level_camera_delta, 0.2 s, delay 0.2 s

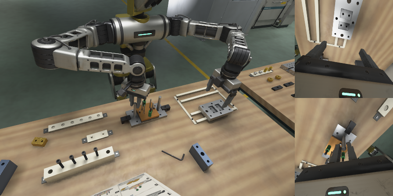R -15 520 482, 0 100 0, -93 0 37, 21. L 357 469 511, 0 100 0, 39 0 -92, 104. Base. Camera 627, 5 70 71, 100 -8 0

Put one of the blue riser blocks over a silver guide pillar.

R487463492501509499500 L500500500 B500500500
